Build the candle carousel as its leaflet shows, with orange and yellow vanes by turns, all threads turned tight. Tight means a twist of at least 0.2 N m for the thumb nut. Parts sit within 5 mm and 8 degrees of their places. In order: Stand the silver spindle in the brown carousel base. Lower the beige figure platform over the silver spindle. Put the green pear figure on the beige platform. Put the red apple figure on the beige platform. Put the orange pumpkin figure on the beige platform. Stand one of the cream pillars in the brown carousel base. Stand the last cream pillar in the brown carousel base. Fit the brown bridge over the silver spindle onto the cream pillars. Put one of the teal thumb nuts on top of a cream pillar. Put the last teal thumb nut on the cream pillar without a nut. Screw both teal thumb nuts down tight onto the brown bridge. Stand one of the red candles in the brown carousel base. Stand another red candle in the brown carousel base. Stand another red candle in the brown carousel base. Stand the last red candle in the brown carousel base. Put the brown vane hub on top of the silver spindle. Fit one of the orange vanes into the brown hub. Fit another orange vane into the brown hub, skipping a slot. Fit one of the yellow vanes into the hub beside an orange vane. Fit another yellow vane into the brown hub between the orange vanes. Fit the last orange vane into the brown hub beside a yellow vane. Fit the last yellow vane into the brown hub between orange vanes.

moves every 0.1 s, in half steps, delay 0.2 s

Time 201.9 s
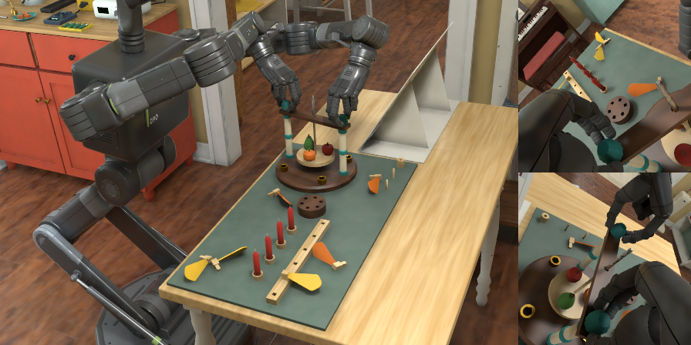C531 R503694651500600500570500429025t515526625i524567625m506565626r490543556l478542551e461638594 L538694625500600500567500575026t515474625i524433625m506433625r490458556l478459551e517667702

Rr500499506l501498505 Lr500501506l500502505
Rr500499504l500499504 L498500500r500500504l500500504
Rr500500503l500500503 Lr500501503l501500503
Rm501501499r500500502l500500502 Lr500500502l501500502
Rr500500502 Lr500500502l500500502
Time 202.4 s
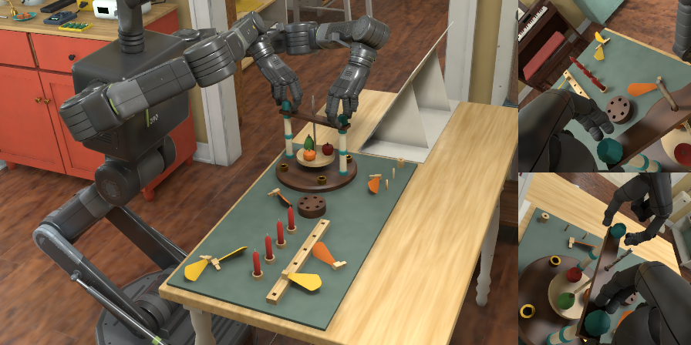C531 R503694651500600500570500429037t515521624i524572625m506572626r490540562l478540556e461638594 L538694625500600500567500575037t515479625i524427625m506427625r490460562l478461557e517667702

Rr500500502l501500502 Lr500500502l500500502
Rt500501500i500499500m500499500r500500503l501499502 Lt500497500i500501500m500501500r500500502
Rt500506500i500497500m500497500r500500501l501499501 Lt500493499i500503500m500503499r500499500l501500500
Rt500500501i500499500m500501500r500500501l500499501 Lt500498500i500501500m500501500r500499501l501500500
Rt500504500i500497500m500498500l500500499 Li500501500r500500501
Rt500499500i500501500m500499500l500500501
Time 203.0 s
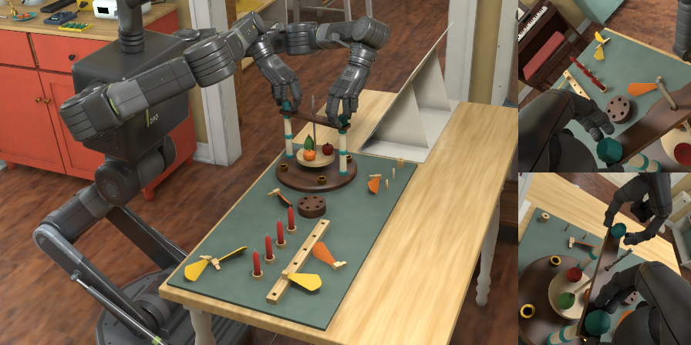C531 R503694652500600500570500429034t515523625i524571625m507572625r490540565l479539559e461638594 L538694625500600500567500575032t515476624i524429625m506429625r490460565l479461559e517667702

Ri500501500
Ri500501500l500500501
hold
R498490500 L496488499
R498476500 L496474499e500482500
R496466499 L496464499
R496462497 L498464500
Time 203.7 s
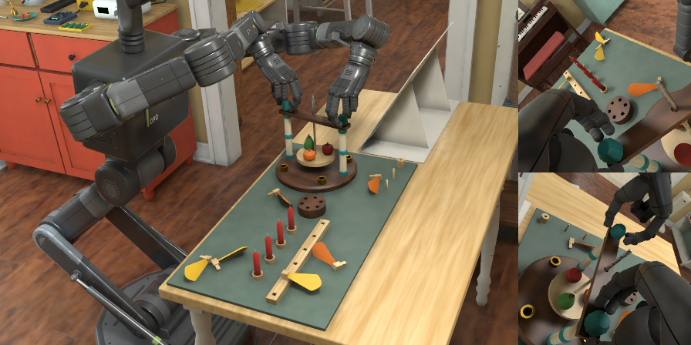C531 R503692652500600500570500429033t515523624i524571625m507571625r490540566l478539560e461637595 L538692625500600500567500575033t515477624i524429625m506429625r490460566l479461559e517666702

R498470500 L496472499
R498486500 L498486500
L498494500
hold
hold
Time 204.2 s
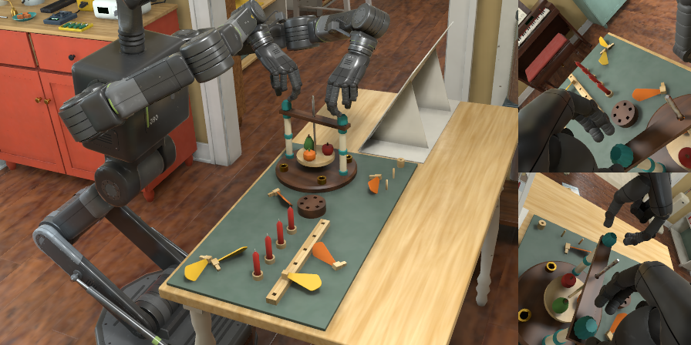C531 R503687652500600500570500429033t515523624i524571625m507571625r490540566l478539560e460635595 L538687625500600500567500575033t515477624i524429625m506429625r490460566l479461559e517663701

R497482495500498498500t500505500i500494500m500495500e494486499 L496496499500488500500t500503500i500498500m500498500
R496468491502494498500t500511500i500489500m500490500e484466489 L496492499500472500500
R495470481505492497500t500512500i500488500m500489500e479458474 L498488500500456498500t500502500
R494488468505490495500t500504500i500499500m500498500e480466457 L498486500500442498500
R494518454505484493500t500505499i499497499m500498499r500500499l500500499e488490437 L496488499500432500500
R496544444508476491500t500501500i500497500m500498500r499500500e500528413 L496488499500428500500
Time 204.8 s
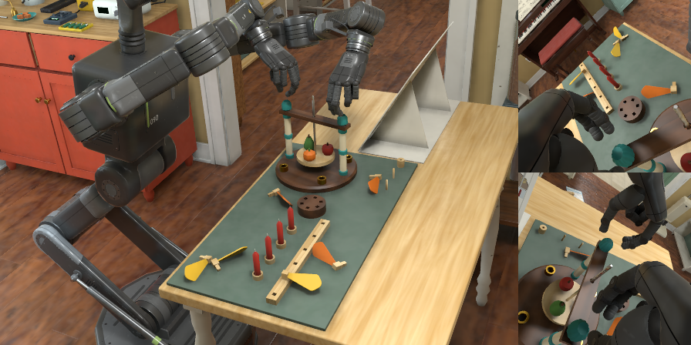C531 R503682649501600502573500432012t515533624i524560626m507561625r490540566l478539560e456627589 L538685625501600501547499588037t515479625i524428625m506427625r490460566l479461559e516662708

R497564440510470490500t500503500i500495500m500496500e503552399 L498488498498426500500
R495574440513466486500t500502500m500496500r500500501e499576386 L498488498498424500500
R493578442513464484500t500504499i500498499m500499500e489584388 L496490499500426500500e492488523
R494578444512462482500t500501500i500499500m500499500l501500500 L496488499500424500500e493478515
R495580450510464481500t500502500i500499500 L496490499498426500500e495470505
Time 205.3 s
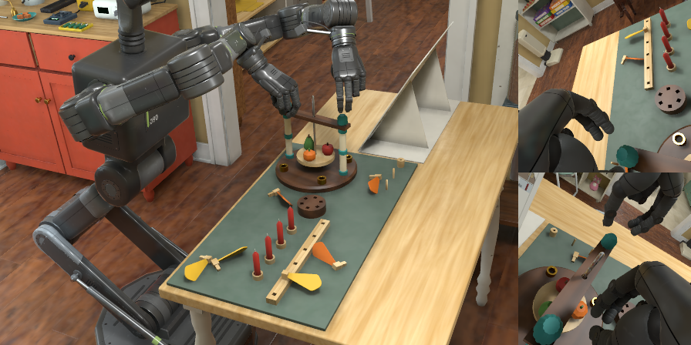C531 R503695636508599510586498449006t515536624i524557625m507558625r490540566l478539559e456637568 L538683625501600501488500599037t515479624i524427625m506427625r490460566l479461559e513659718

R495586452510466481500t500505498i499497499m500497499r500500498l501501498 L496490501498424500500e497470495
R498582459507470483500t500499500i500501500m500499500r499500500l500500501 L498488500500424500500e500466480
R498576467505476487500t500498501r500500501l500500501 L496490497500424500500
R502562480504486491500m500501501r500500501e481552472 L496492499500424500500
R503542493503492494500 L498490500500426500500
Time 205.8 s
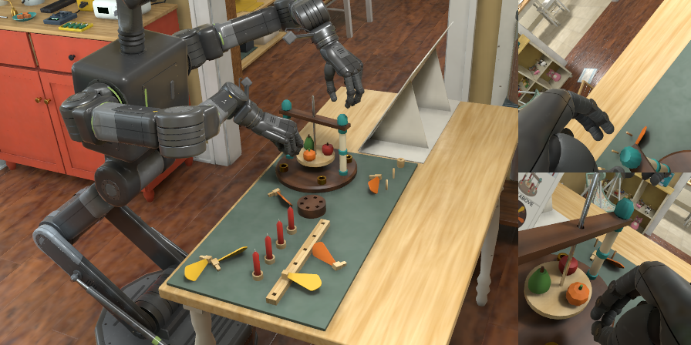C531 R502719623519595524597485481001t515539623i523555625m507556625r490540566l479539559e446661541 L538681625500600500422500563037t515479624i524427625m506427625r490460566l479461559e512650716

R502522498501496496500 L498490500500426500500
L496490499500426500500
L496490499502424500500e497464432
L496492497502424500500e486444434
L496490497502426500500e476432432
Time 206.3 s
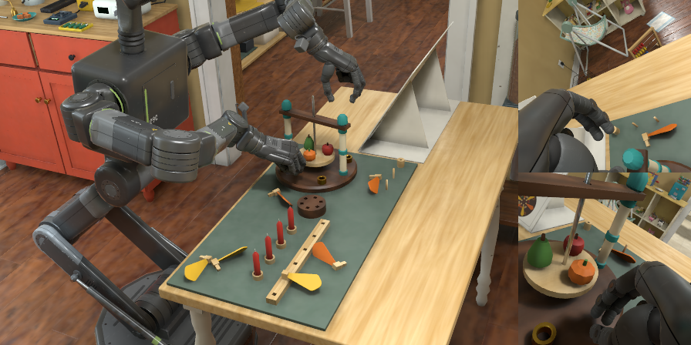C531 R503728621521594527597482487004t515537624i524557625m507556625r490540566l479539560e444665539 L538679625501600499400501506037t515479624i524427625m506427625r490460566l479461559e513645705

L496490499500426500500e470432433
L498494500500426500500e468442433
L498496500500424500500e466452431
L498500500500424500500e464460430
L498506502500426500500e474482434
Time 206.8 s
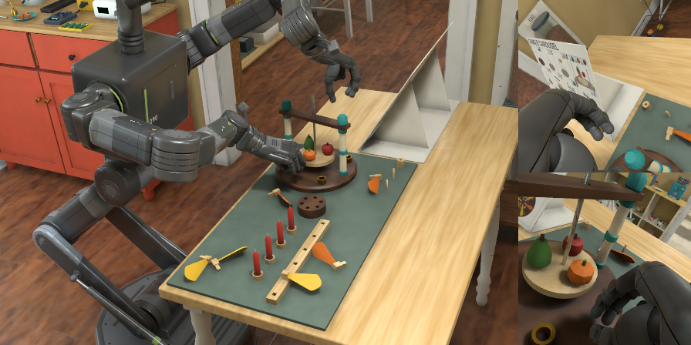C531 R503727621521594527597482486004t515537624i524557625m507556625r490540566l479539560e444665539 L538678625500600500424500435037t515479624i524427625m506427625r490460566l479461559e505626684

L498506500500434500500
L498510502500444500500
L500520502500464500500e503518474
L500534502500480500500e503514484
L498540502500492500500e509520494
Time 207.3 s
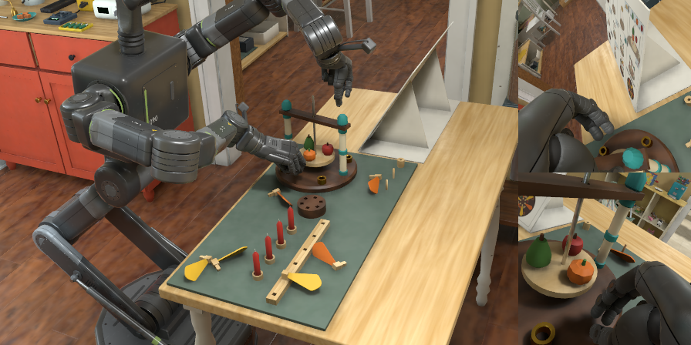C531 R503727621521594527597482486004t515537624i524557625m507556625r490540566l479539560e445665539 L538680625500600500475500403037t515479624i524427625m506427625r490460566l479461559e502626672

L496540501e511520498
L498524502
hold
hold
L498498502
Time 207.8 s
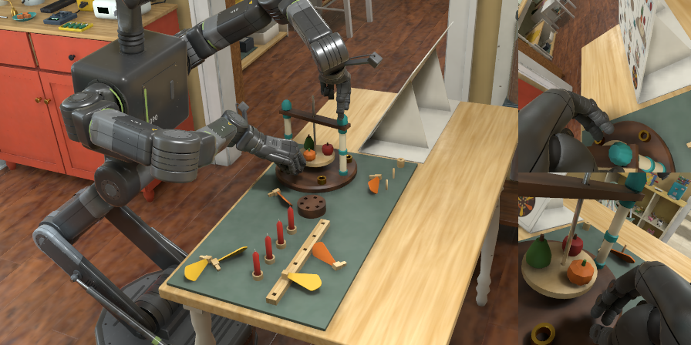C531 R503727621521594527597482486004t515537624i524557625m507556625r490540566l479539560e444665539 L538689625500600500480500402037t515479624i524427625m506427625r490460566l479461559e504629671

hold
hold
R500498502 L500498502
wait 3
R500506502 L498508502t500497500i500501500m500501500
R501516504 L498520502t500492499i500503500m500503500r500500498l500500499
R501520504 L498526502t500495500i500505500m500505500r500499500l499500500
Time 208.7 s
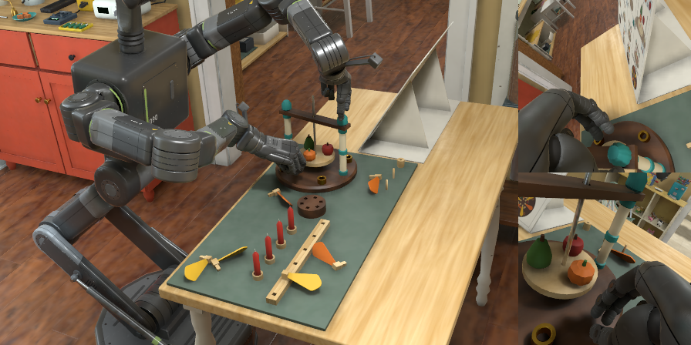C531 R504728621521594527597482486004t515537624i524557625m507556625r490540566l479539560e445665539 L538689625500600500480500402037t515479624i524427625m506427625r490460566l479461559e504629671

R501518504 L498522502t500496500i500505500m500505500r500500501
R501518504 L498512502t500502500i500505500m500505500r500500501l500500501
R503516507 Li500505500m500505500
R501514504 Li500505500m500505500
L502500500500502500500i500501500m500505500
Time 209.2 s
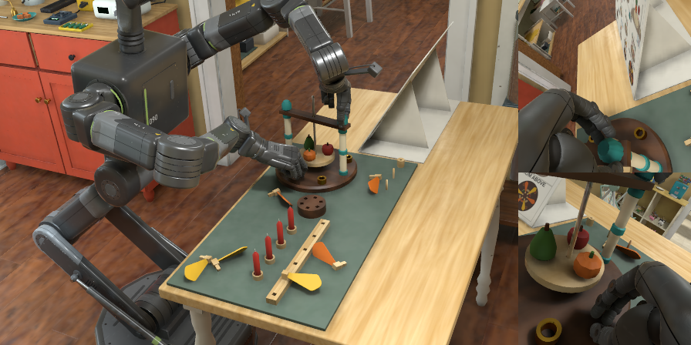C531 R504732623522594527597481486003t515539624i524557625m507556625r490540566l479539560e446670541 L537694625500600500480500402025t515475624i524435626m506435625r490460566l478461560e505632671

Rt500497501 L502500500500520500500m500505500
L500498500500540500500i500502499m500500499
Rt499496501 L500496500500556500500t500495499i499504499m500502499r500500499l500500499
Rt499495501 L500498500500566500500t501490498i499506498m500504498r500500497l501500497e496474540
L498498500498570500500t501488498i499507498m500506498
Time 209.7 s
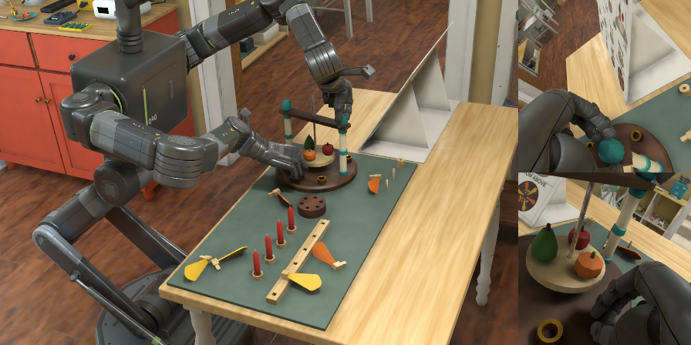C531 R505732623522594527597481486001t516540624i524557625m506556625r490540566l479539560e446670541 L538694625500600501456501410023t515475624i524436625m506438625r490460566l479461560e505630675

Rt499494502 L498496500498570500500i499507498r500500497l501499497
L500496500500568500500t500491498i499508498r500500497l501500497
Rt499494502m499502501 L498498500500566500500r500500497l500500498
Rt499493502 L498498500500560500500r500500497l500500498e502496553
L498496500500550500500r500500497l500500498
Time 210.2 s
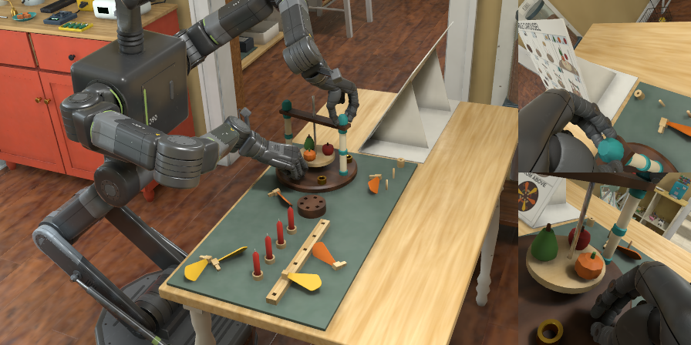C531 R505732623522594527597481486002t515540624i524557625m506556625r490540566l479539560e446670541 L538694625500600501414501449020t516472624i524437625m506439625r490460561l479461555e506627686

Rt499492502 L498496500500528500500
Lr500499498l500499498
Rm501501501
Rt500491502
Lt499494498i499506498m500504498
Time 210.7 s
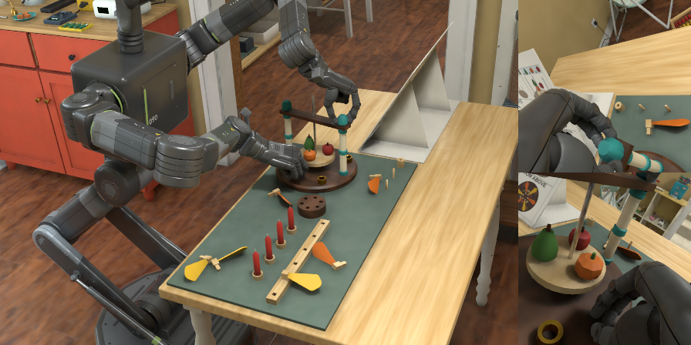C531 R505732623522594527597481486003t515539624i524557625m506556625r490540566l479539560e446670541 L538694625501600501403501477020t516472624i524437625m506439625r491459557l479460552e506627695

Rt499491502 L498498500498500500500t500498500i500502500m500501500
Lt500501500i500499500m500499500
Rt499491502 Lt500501500i500499500m500499500
L498498502500494502500t500502500i500498500m500498500
Rt499490502 L498498500500472502500t500502500i500498500m500498500
L500500500500448500500t500504500i500494500m500494500r500500502l500501501
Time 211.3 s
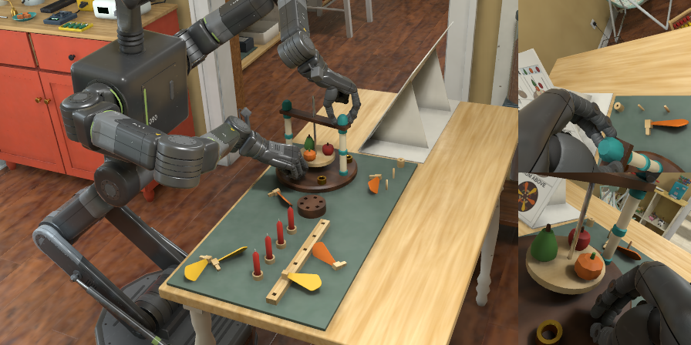C531 R505732623522594527597481486003t515538624i524557625m506556625r490540566l479539560e446670541 L538694625500600500403500476024t516474624i524434626m506436625r491459557l479460552e506627696

L500500498502428500500t500503500m500493499r500501504l501502503e495500432
Rt499490503m500502501 L500500500502416500500i499497500m500495500l500501505
L498498500500412498500r499500506
Rt498489503 L498498502500412500500t500497500i500505499m500502500r499500505l500500505e496520434
L498498502500420500500t500495501i500506500m500505500
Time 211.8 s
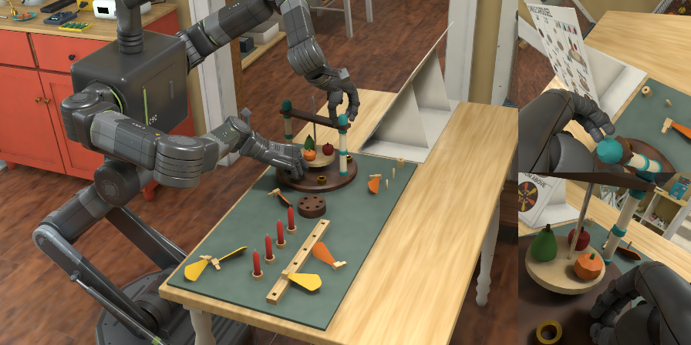C531 R505732623522594527597481486003t516538624i524557625m506557626r490540566l479539560e446670541 L538695625500600500438500422034t515478624i524429626m506429625r490460562l479461556e506628680

L500498502500436500500i500506500
Rm500499499 L500498502500462500500t499496500i500505500m500505500
Lt499494500i500506500m500505500
Rt497488502 Lt500499500i500501500m501505500
L500500502500506500500t500498499i499502499m500501499
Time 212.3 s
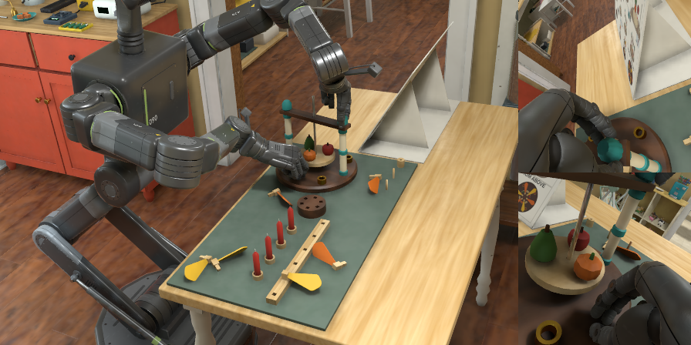C531 R505732623522594527597481486003t516538625i524557625m506557625r490540566l479539560e446670541 L538694625500600500480500402022t515473625i524436626m506436625r490460566l479461560e505633671

L500500502500530500500t502482495i498509497m500507497r500500499l500499499
L500498502500560500500t503468487i498516494m499513493r500500497l501500497e498476532
Rt497487502e503502505 L500498502500584500500t504464484i497519493m499515493l501500497
L500498502500598500500t504465484i497519493m499515493r500500497l501499497
L502496502500602500500t504461482i496522492m500517492r500500497l501499497
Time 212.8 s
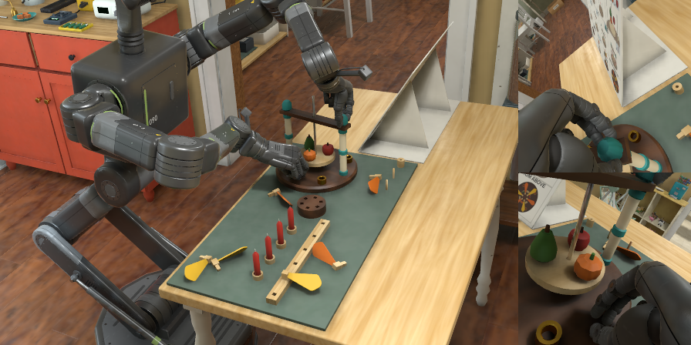C531 R505732623522594527597481486003t516539624i524557625m506557625r490540566l479539560e446669541 L538695625500600500445500417018t515470624i524437625m505438624r490460563l479461557e505628678

Rt497487502 L502498502500604500500t504461481i497523491m500518492e506492589
L500498502500604500500m500517492r500500497l500500498
L500498502498604500500t505460480l500500498
L500498500498604500500r500499497l500500498e503524600
Rt497487502 L498496500500602500500
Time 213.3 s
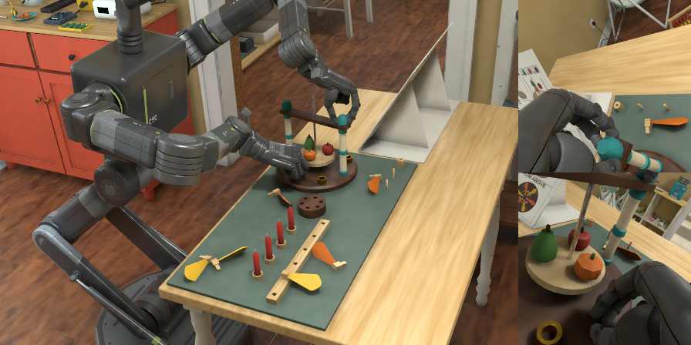C531 R505732623522594527597481486004t515538624i524557625m506557625r490540566l479539560e446669541 L538695625500600500400500498016t514470624i527439625m505439624r490460559l479460553e507628702

L498496500500600500500
L498498500500596502500t507461480r500499499l500499499e501544567
L498496500498588500500
Rt498488503 L498496500498576500500
L498496500500550500500r500499499l500499499
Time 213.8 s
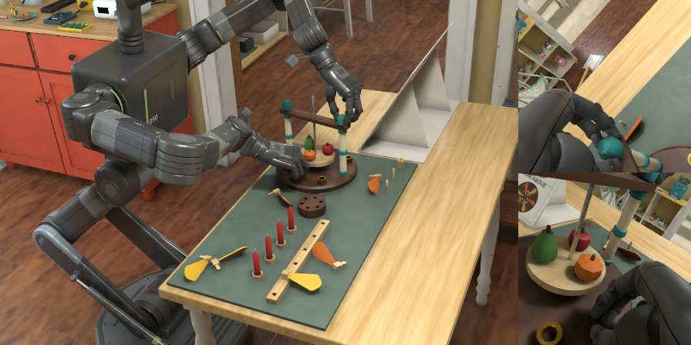C531 R505732623522594527597481486005t515537624i524557625m506557625r490540566l479539560e446669541 L538695625500600501430500571016t514469624i528438625m505438625r490459557l478460552e507636718

hold
Rt498489502 L496496499500504500500t507461480i492522490r499499499
hold
L498496500
L498496500500508500500
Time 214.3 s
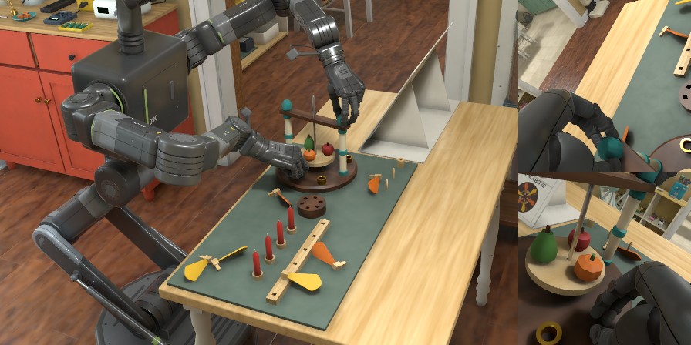C531 R505732623522594527597481486005t515537624i524557625m506557625r490540566l479539560e446669541 L538695625501600500454500589017t515469624i522436626m505439625r490458556l478458551e508642723

L498496500500528500500e502506498
Rt498489503 L498496500500548500500t503462481i500526489r500499500
Rt498490503 L496496499502562500500
L496496499502572500500t499462481i498527489m501515492
L496498499500574502500
